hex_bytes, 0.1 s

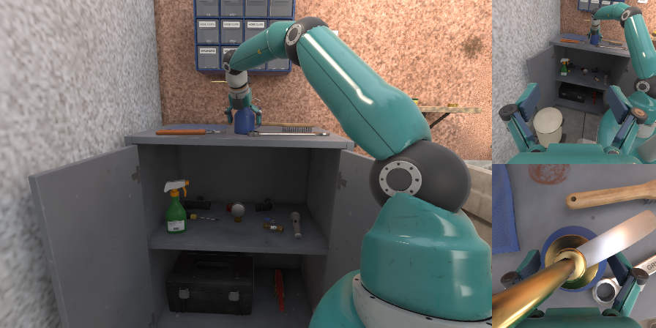R -3 76 904, 14 82 56, 97 1 -26, 96. L -64 -37 41, -16 11 98, 98 -6 16, 96. Camera 1018, 0 26 97, 100 -2 0

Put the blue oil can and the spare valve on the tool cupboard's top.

7FB7FD77E80080080000E800800800800800800000
